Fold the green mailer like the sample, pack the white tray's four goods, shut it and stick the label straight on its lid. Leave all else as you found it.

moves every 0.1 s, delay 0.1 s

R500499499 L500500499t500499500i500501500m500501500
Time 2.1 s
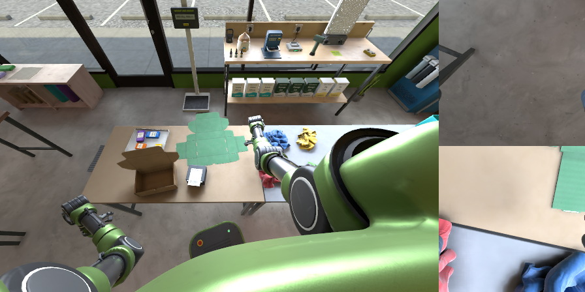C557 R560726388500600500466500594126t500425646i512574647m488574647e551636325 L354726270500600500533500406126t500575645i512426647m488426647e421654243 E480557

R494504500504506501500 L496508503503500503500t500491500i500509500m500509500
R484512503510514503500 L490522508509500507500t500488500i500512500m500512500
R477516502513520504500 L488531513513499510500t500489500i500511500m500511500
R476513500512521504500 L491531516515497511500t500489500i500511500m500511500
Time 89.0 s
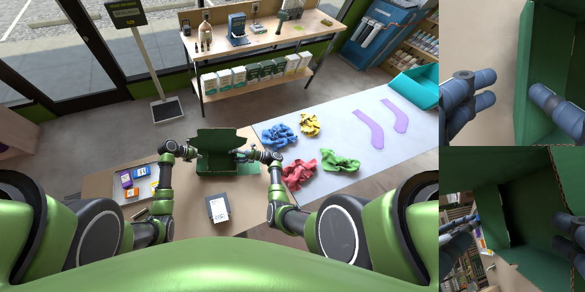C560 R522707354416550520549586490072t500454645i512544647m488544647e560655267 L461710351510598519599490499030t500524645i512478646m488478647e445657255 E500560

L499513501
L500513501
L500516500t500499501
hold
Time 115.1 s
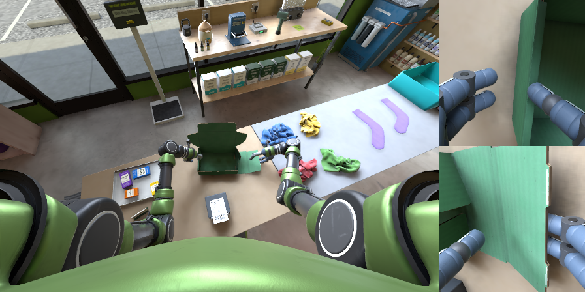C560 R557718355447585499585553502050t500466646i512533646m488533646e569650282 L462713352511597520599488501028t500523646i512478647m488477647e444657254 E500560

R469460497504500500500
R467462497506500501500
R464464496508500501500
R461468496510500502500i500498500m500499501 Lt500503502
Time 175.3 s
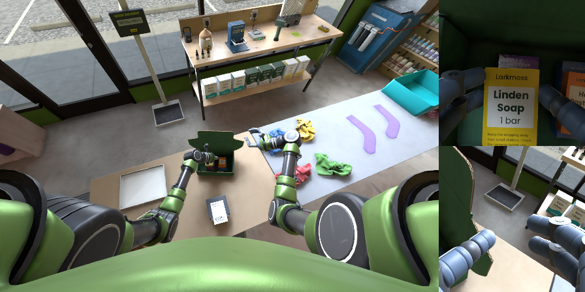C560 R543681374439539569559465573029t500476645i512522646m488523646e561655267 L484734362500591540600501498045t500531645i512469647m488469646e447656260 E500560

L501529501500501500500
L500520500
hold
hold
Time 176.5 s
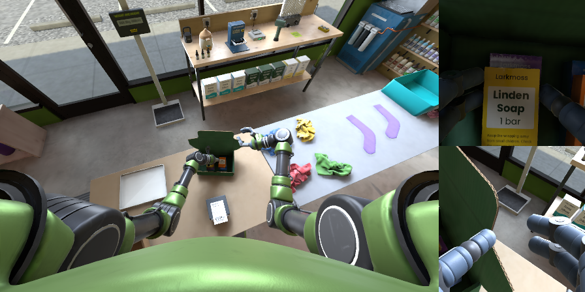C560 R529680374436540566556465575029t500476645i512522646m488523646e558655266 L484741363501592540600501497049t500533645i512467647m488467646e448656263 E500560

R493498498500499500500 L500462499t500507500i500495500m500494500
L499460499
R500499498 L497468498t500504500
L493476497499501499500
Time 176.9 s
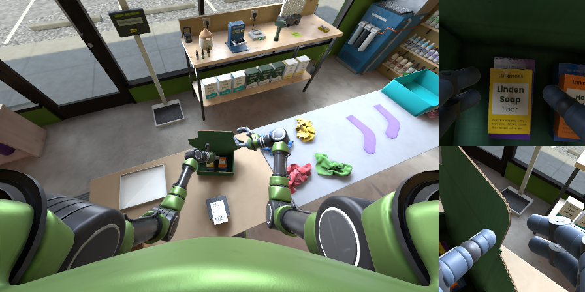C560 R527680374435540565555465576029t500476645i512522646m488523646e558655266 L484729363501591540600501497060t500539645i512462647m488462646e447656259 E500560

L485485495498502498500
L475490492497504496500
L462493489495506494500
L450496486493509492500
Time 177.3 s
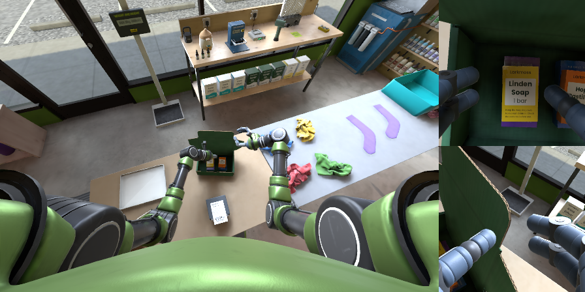C560 R527680374435540565555465576029t500476645i512522646m488523646e558655266 L478725361505593537600497493060t500539645i512462647m488462646e446657257 E500560

L438501483491511489500
L433505482491512487500
L448505486493509489500
L470503491
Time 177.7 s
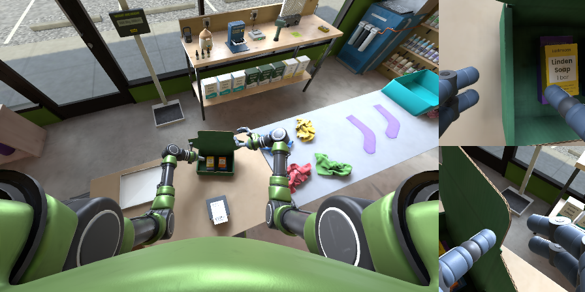C560 R527680374435540565555465576029t500476645i512522646m488523646e558655266 L459726356521594528597483483060t500539645i512462647m488462646e443656260 E500560

hold
L498500497499501500500
hold
hold
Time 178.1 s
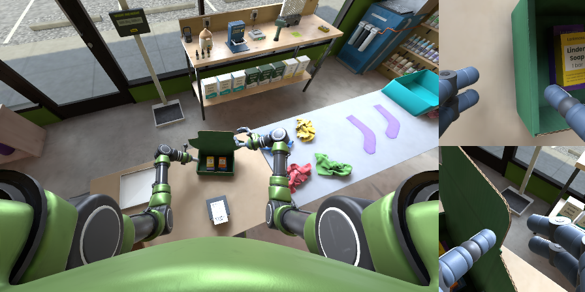C560 R527680374435540565555465576029t500476645i512522646m488523646e558655266 L456727355524594526596481481060t500539645i512462647m488462646e442656261 E500560

hold
R494501500498498500500t500504500i500496500m500495500 L499503500t500495500i500505500m500505500
R489503501497496500500 L499506500500501500500
R485504502495494500500t500504500i500496500 L499508500t500495500i500505500
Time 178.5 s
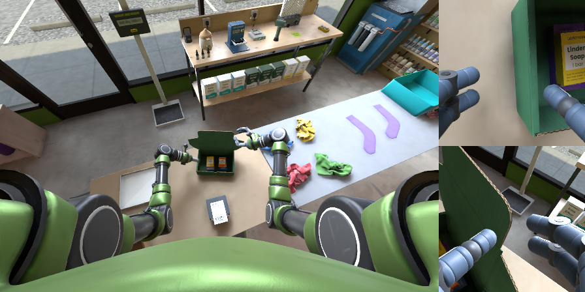C560 R526680374434541564554466577024t500479645i512520646m488520646e558655267 L456727355524594525596481481055t500536645i512465647m488465646e442656262 E500560

R484505502495494500500t500504500i500496500m500495500 L500509500t500499500i500501500m500501500
R484504502494494500500t500504500i500496500m500495500 L500509499500501500500t500493499i500505499m500505499
R484504501495494500500t500504500i500496500 L500509499t500498500i500503500m500503500
R488503500496495500500t500504500i500501500m500495500 L500509499t500493499i500506499m500506499
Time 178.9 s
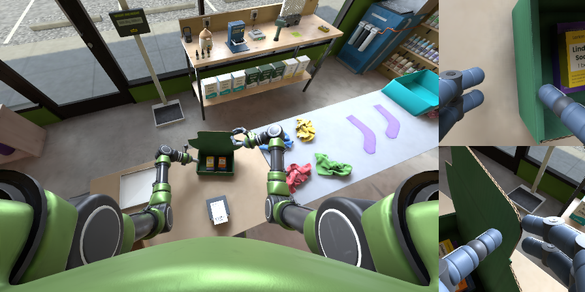C560 R520682375430544557549471582015t500483645i512516646m488515646e558654272 L456730355524594525596481479046t500531645i512469646m488468646e442656263 E500560

Rt500504500i500502500m500495500 L500508499t500500501i500500501m500500501
Rt500504500m500495500 L500506499t500501501
R499500498502499499500t500504500m500495500 Lt500502501
R500502495513497499500t500504500m500495500
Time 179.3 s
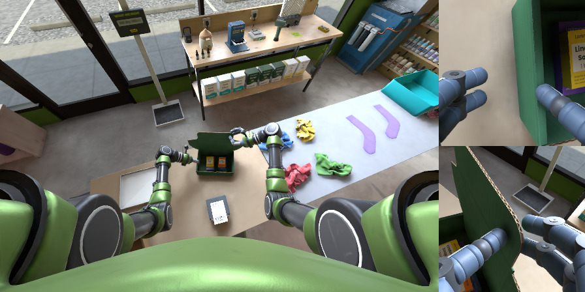C560 R519683375429545554546472584009t500488645i512518646m488510647e558653274 L456732355525594525596480479046t500532645i512469647m488469647e442656265 E500560

R500505491524494497500t500504500m500495500
R500508486533489495500t500504500m500499499 Lt500501501
R500509483536486493500t500507496i500493498m500492496
R500511481536483490500t500515492i500486495m500485492
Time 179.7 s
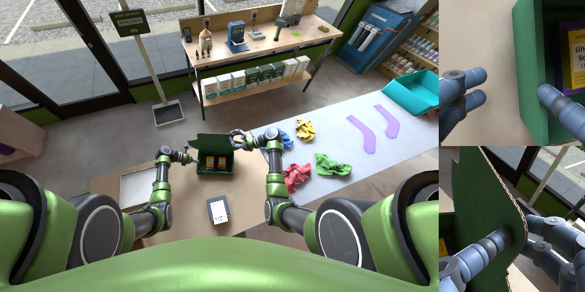C560 R519684372425531558537447576004t500492645i512517646m488509647e557655267 L456732355525594525596480479047t500532645i512469647m488469647e442656265 E500560

R501512481535482487500t500520487i500481492m500479489
R501515483534483483500t500518489
R501518485535486481500t500517490i500481492
R501521487535489480500t500516491
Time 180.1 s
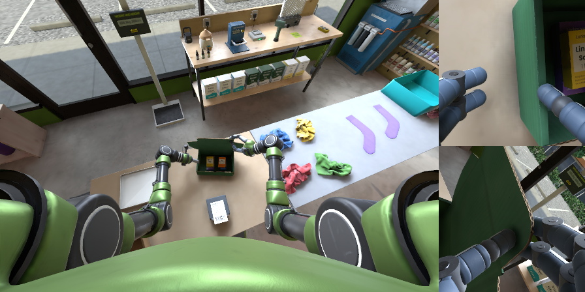C560 R518687367418521554514417554000t500496642i512517646m488507646e557656261 L456732356525593525596480479047t500533646i512469647m488469647e442656266 E500560

R501523488536492480500i500480492
R501525491536495481500t500515491i500481493m500481491
R501524493538498482500 L500504498499500501500
R500524497539500484500i500485494m500479490 L500504498
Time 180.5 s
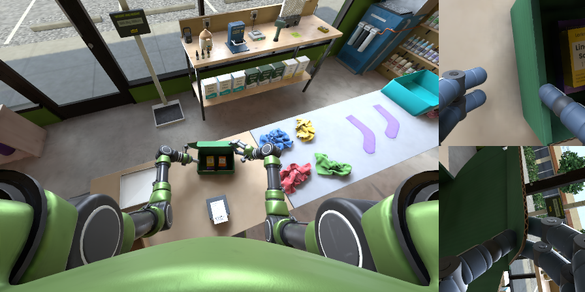C560 R518692364418517554495403522000t500497641i512514645m488508646e556657254 L456732356525593525596480479048t500534646i512469647m488469647e442656266 E500560

R500523499540501487500 Lt500498501
R499522502540502489500i500487495m500478489
R500521503538503491500 Lt500497500
R500517503528503493500t500517490i500488496
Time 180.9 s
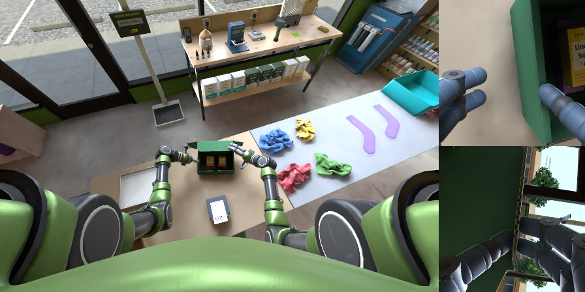C560 R518698364419500559481406473000t500496642i512513644m488509646e555657244 L456731356525593525596480479047t500533646i512469647m488469647e441656266 E500560

R501512502515503496500
hold
Rt500518489i500489497
Lt500497500
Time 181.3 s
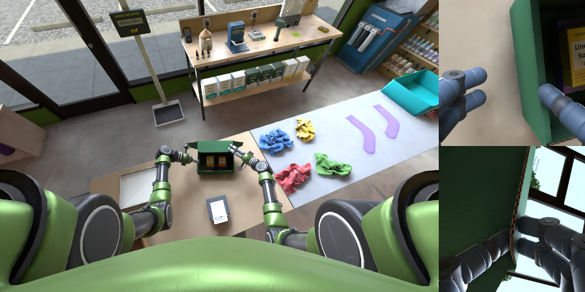C560 R518700365420494560476411460000t500496643i512512645m488509647e555657244 L456732356525593525596480479048t500533646i512469647m488469647e442656266 E500560

hold
R500499498492500502500t500509495i500495498m500488495 L500503498t500499500i500506500m500506500
R499493497481498506500t500501500i500500499m500499500 L500501498
R500487496469498511500t500499500i500502500m500501500 L500497498i500506500
R500483496463498514500t500497500i500503500m500502500 L500493498i500502500
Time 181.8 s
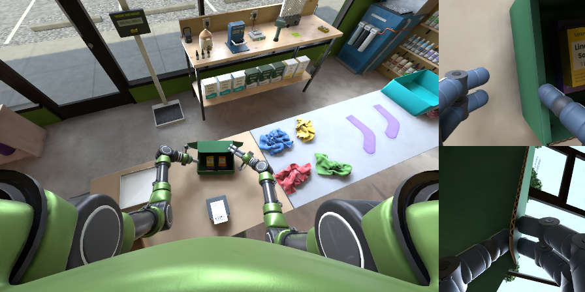C560 R518699364420498559480407469000t500495643i512513645m488510647e555657244 L456731356525594525596480479043t500533646i512473647m488473647e442656265 E500560

R501481497460499516500t500496499i500503500m500503499 L498487502504505503500t500492499i500505499m500505499
R500480499460499518500t500489501i500508501m500509500 L494479508511515507500t500483496i500512497m500512497
R501480501462501519500t500486502i500513501m500512499 L490472515519524511500t500475492i500519494m500519494
R502480502464503518500t500487502i500514501 L487468521524530513500t500500501i500499501m500499501
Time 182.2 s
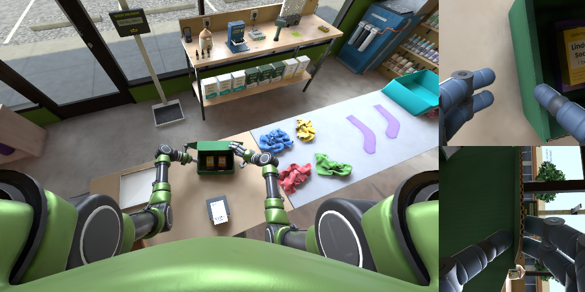C560 R518694363418508557498401510013t500488643i512520645m488516647e555657249 L455727356523593528594485471025t500522644i512481645m488481645e442656264 E500560

R507484502472503516500i500511501m500505500 L485466526526532514500t500506503i500493502
R514489500483503512500t500496501i500502501m500501500 L482464529527533514500m500490503
R522494498492503509500t500498501i500496501 L480463531526534514500
R527496496497504507500i500492500m500499500 L479463531525534514500
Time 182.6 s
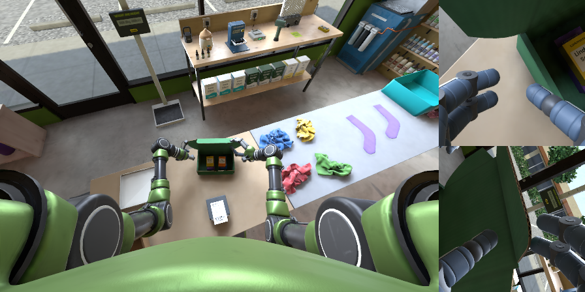C560 R521689363419511557515409538032t500478645i512531647m488524646e556657253 L450717365523586546579512439028t500523645i512479646m488478646e441655267 E500560

R529500499495508503500i500493500 L481465529523534514500
R527505504487513497500 L486469525521534514500
R524510510478518490500 L494473520519534514500
R522514513472521486500 L504477515516535515500
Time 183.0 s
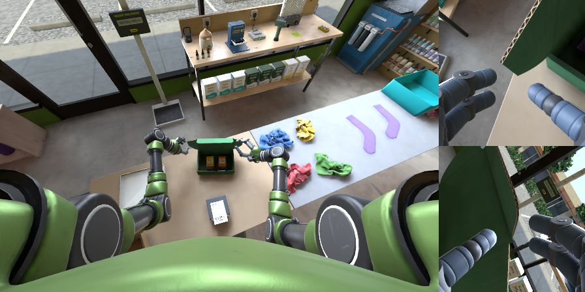C560 R530690364424514564521413544029t500477646i512523647m488523646e556657252 L445706375530576557548539422029t500524645i512478646m488478646e439654273 E500560

R521515515470523484500 L509483509512530513500
R522515516469523483500 L509489505508520509500
R522515516468524483500
R523515517468524483500
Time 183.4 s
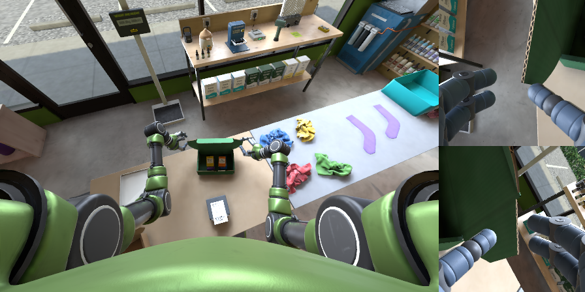C560 R536695368443543569520425563029t500477646i512523647m488523646e557657255 L447701378538573557519554418029t500524645i512478646m488478646e439653276 E500560

R519513514473520486500
R512508509483513491500 L500500499
hold
hold
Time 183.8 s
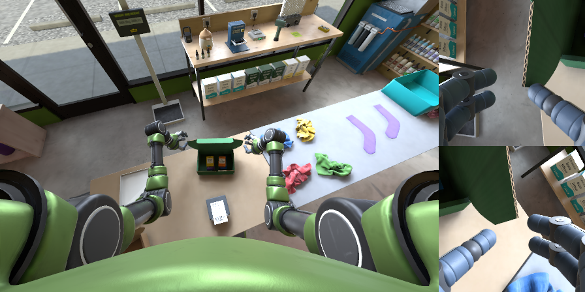C560 R543700373468572562526444579029t500477646i512523647m488523646e557655267 L447700378538573557516555418029t500524645i512478646m488478646e440653276 E500560

R501499498
hold
hold
hold
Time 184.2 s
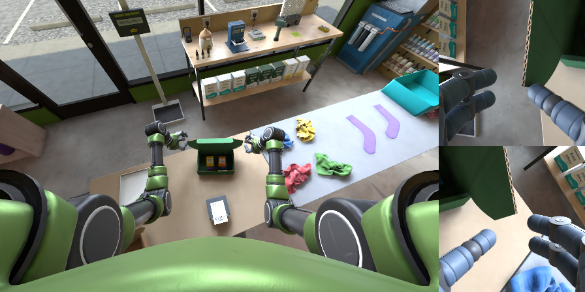C560 R543700373469573561527445579029t500477646i512523647m488523646e557655267 L447700378538573557516555418029t500524645i512478646m488478646e440653276 E500560

R494503510499496498500t500505500i500495500m500495500 L502503496498496501500t500495500i500505500m500505500
R488506519497492497500 L504506493497492503500
R484509519495491496500t500505500i500495500 L508508493496492504500
R485510511494494496500t500505500i500495500m500495500 L510509496495496504500t500495500i500505500m500505500
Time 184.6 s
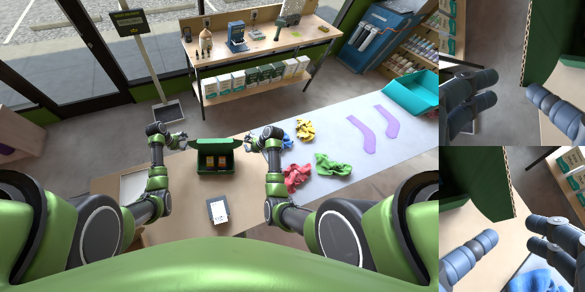C560 R541701377468574558522446581021t500481646i512519647m488519646e557653274 L448701377534575557519554418022t500520645i512481647m488481646e441653274 E500560

R486510503494496496500t500505500i500495500m500495500 L512509499494500504500t500495500i500505500m500505500
R487510499494497496500t500505500i500495500m500495500 L513509500494502504500i500505500
R487509499494497496500t500505500i500494500m500495500 L513509500493502504500t500495500i500505500m500505500
R488509499494498496500t500505500i500494500m500495500 L513509500494502504500t500495500i500505500m500505500
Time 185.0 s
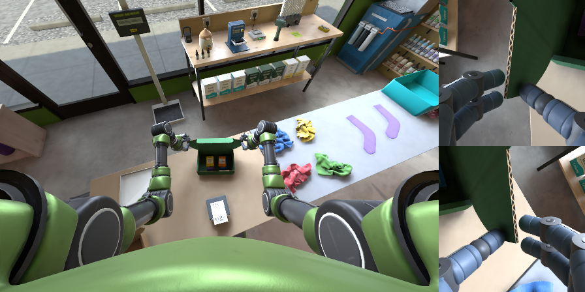C560 R537705378468580551515451586011t500486646i512514647m488514647e556652278 L451705377530580552518549415012t500515645i512486647m488486646e442653277 E500560

R491506499495499497500t500505500i500494500m500495500 L509506500495502503500t500495500i500505500m500505500
R494503499497501498500t500505500i500494500m500495500 L505504499497499501500t500495500i500505500m500505500
R497502494497512500500t500501500i500499500m500495500 L503502493497487499500t500495500i500505500m500505500
R496502488496525501500t500503498i500496498m500498499 L504501487496474498500t500499500i500501500m500501500
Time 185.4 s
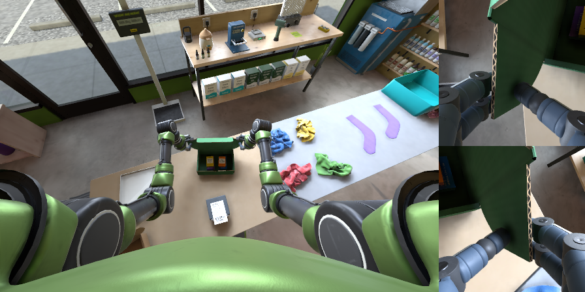C560 R534707378470583547513455588002t500491646i512509648m488510647e555651280 L454707377528583548516545412002t500510645i512491647m488490647e442652279 E500560

R494502483492535503500t500509495i500491495m500492496 L506501483492464497500t500495497i500506497m500506497
R493501482489539506500t500514493i500487494m500487494 L508501482489461494500t500489494i500510495m500511494
R491500483485539509500t500515492i500487494m500485492 L510500484485461491500t500485492i500513494m500516492
R489499485483538513500t500514493m500484493 L512500486484462487500i500511495
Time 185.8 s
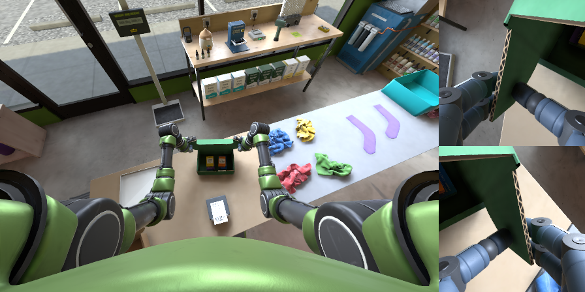C560 R533708375483586548540461583000t500493644i512507646m488510647e554653276 L455707373515586549543539419000t500508644i512493646m488490647e443654274 E500560

R487500486483536516500 L514500487484463484500m500517493
R486500487484536518500t500513494 L515500487485464481500t500488494m500516493
R485501486487536520500 L515500487488464479500i500512495m500515494
R485501486490536522500 L515501487491464477500m500514494
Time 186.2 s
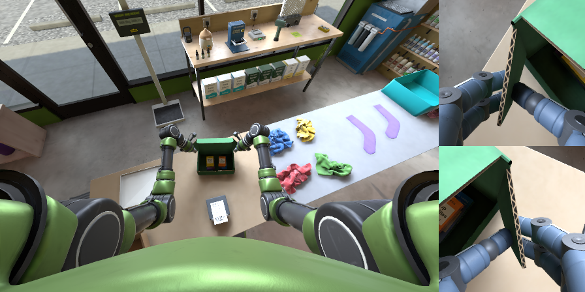C560 R530708370488592537578486561000t500493644i512507646m488508646e554654273 L459708368511592537581514442000t500507644i512493646m488492646e443654270 E500560

R484503485496536525500 L516503486497465475500
R484505484501535526500m500488495 L517504485503466474500
R484508481509532527500 L517508482511469474500t500486493m500512495
R486512478516526527500 L515512479518473474500
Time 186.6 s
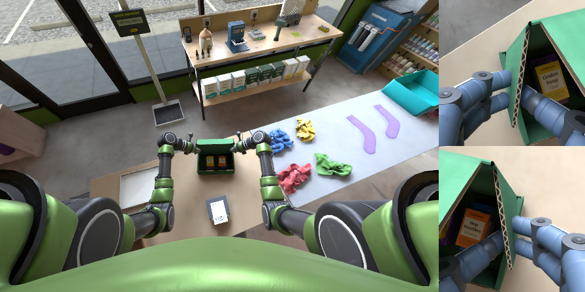C560 R525709365479590539596511527000t500492645i512507646m488507646e555656260 L464709364520590540597489476000t500508644i512493646m488493645e444656258 E500560

R491518475525516524500 L510518475526484477500
R497524473532505520500 L505524473532495482500
R502530474537497514500 L500530474537503488500m500510496
R504534475539493509500t500516492m500490496 L499534476539507493500
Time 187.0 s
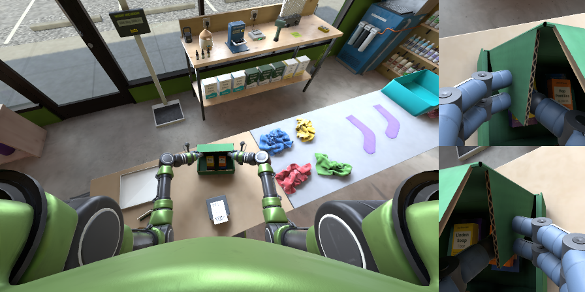C560 R521714360466569564594530518000t500491645i512507646m488507645e555657243 L467714358531569565594470486000t500509645i512493646m488494645e446657242 E500560

R504536479539493504500 L498537479540507498500
R503535482537494502500 L498536482538507501500
R502525488528496500500 L499526488528504501500
hold
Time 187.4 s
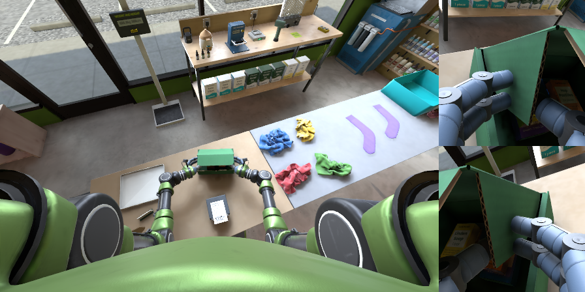C560 R522724354458537583590524536000t500491646i512507646m488507646e555657246 L467724352539536585592477468000t500510645i512493646m488493645e446657245 E500560

hold
hold
Rt500517491i500489496 L500500498t500483491i500510495m500509496
hold
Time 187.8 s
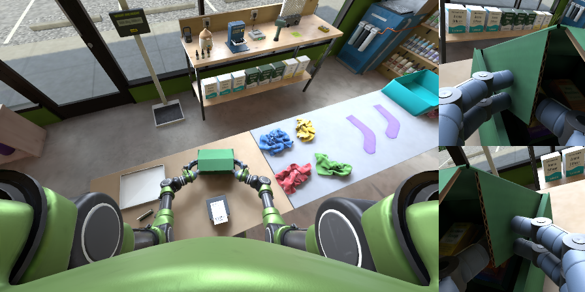C560 R523726352457529586590520538000t500491646i512507646m488507646e555657246 L467726351539529587592480466000t500510645i512493646m488493645e446657246 E500560

Lt500491496i500505498m500505498
Lt500501500i500500501m500501500
Lt500502500i500499500m500499500
Lt500503500i500497500m500497500
Lt500503499i500496500m500495500
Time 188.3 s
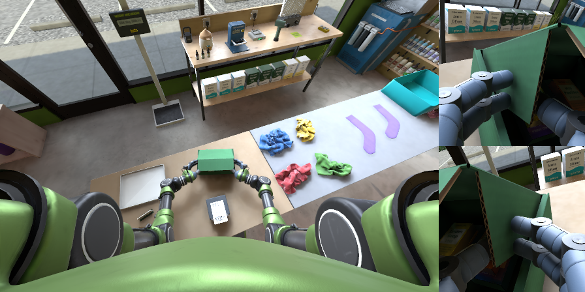C560 R523726352457529586590519538000t500491646i512507646m488507646e555657247 L467726351540529587591480465003t500512646i512492646m488492645e446657246 E500560

Lt500507500i500491501m500491501
Lt500511500i500485501m500484501
Lt500509500i500485500m500484501
Li500492500m500486501
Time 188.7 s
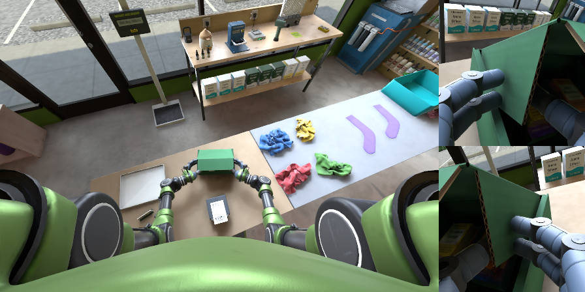C560 R522726352457529586590519539000t500491646i512506646m488507646e555657247 L467726351540529587591480465026t500522646i512479646m488479646e446657246 E500560

Li500498500m500497501
Lm500502500
Lm500505500
Rt500518490i500491496 L499497493500503503500
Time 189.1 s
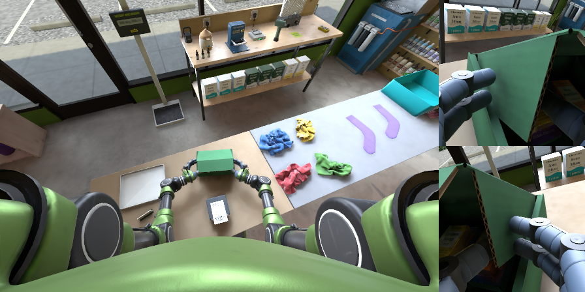C560 R522726352457529586590519539000t500491646i512506646m488507646e555657247 L467726351540529587591480465030t500524645i512477646m488476647e446657246 E500560

L497494483498509506500
L492492474497516513500
L485492472496523520500
L479494476496526524500
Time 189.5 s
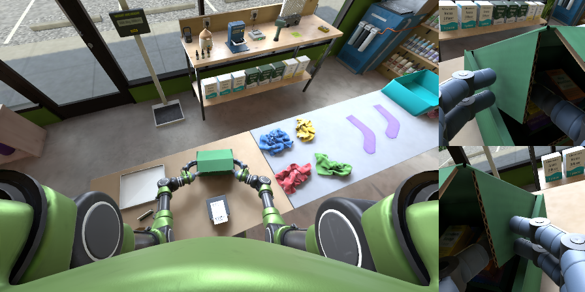C560 R522726352457529586590519539000t500491646i512506646m488507646e555657247 L465724345548535580587489453029t500524645i512477646m488478647e447657243 E500560

L476495482496525524500
L478492491495518519500
L481486500493509512500
L484476509490501505500
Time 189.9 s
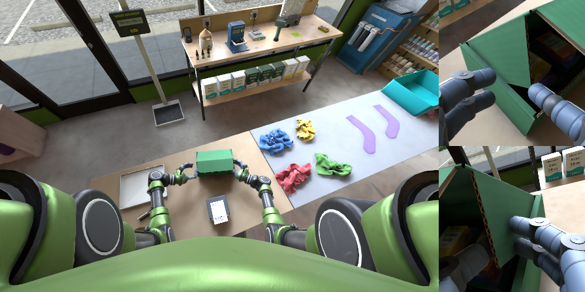C560 R522726352457529586590519539000t500491645i512506646m488508646e555657247 L458722341555550567576504435030t500524645i512477646m488478647e447657244 E500560

L483465517485494501500
L485459522482490499500
Ri500492497m500490496 L489458525480488498500
L497462525479487498500
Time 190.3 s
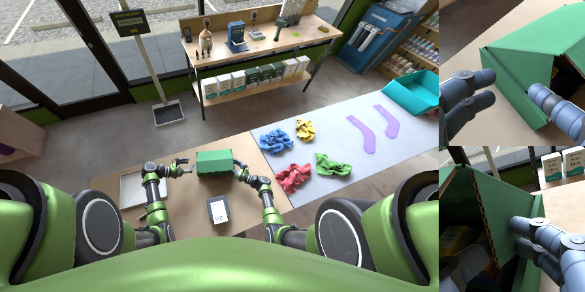C560 R522726352457529586590519539000t500491645i512506646m488508646e555657247 L453712347549562561581493441030t500524645i512477646m488478647e446657247 E500560

L505468524479487499500
L516474522479486499500
L526479522479486499500
L539484521479485499500
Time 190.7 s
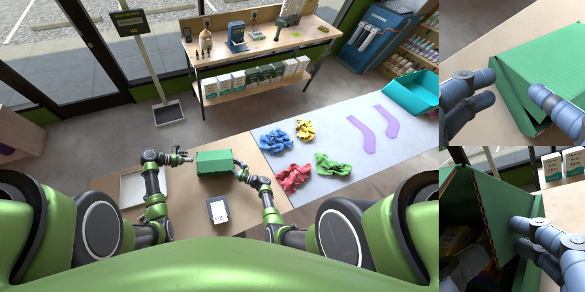C560 R523726352457529586590519539000t500491645i512506646m488508646e555657246 L456703354541575551588481457030t500524645i512477646m488478647e444657251 E500560

L551488522478485500500
L563495521476484500500
L573502520474483500500
L576509517475484500500
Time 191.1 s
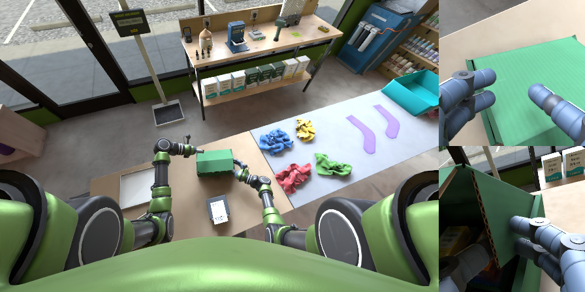C560 R522726352457529586590519539000t500491645i512506646m488508646e555657247 L474701361533587537594473479030t500524645i512477646m488478647e444656258 E500560

L571514514477486500500
L559516509481489500500
L544516506486492500500
L528517503491495500500
